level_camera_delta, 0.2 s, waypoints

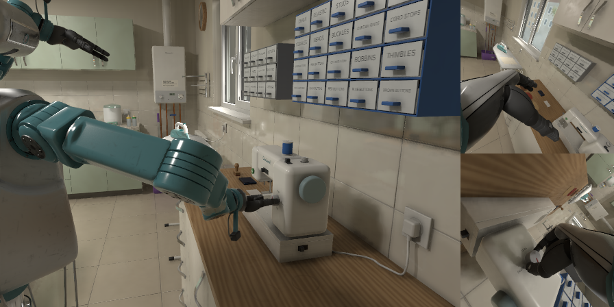R 124 335 873, 97 0 24, -23 30 93, 15, tips 15 26 124, 16 67 125, 7 44 68. L -420 -98 1044, 88 47 -6, -2 -9 -100, 96, tips 15 12 123, 21 -106 124, 4 -106 125. Camera 503, 0 21 98, 100 0 0

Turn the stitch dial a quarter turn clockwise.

R500500500544500511485t502512497i502487496m500500497 L500500500
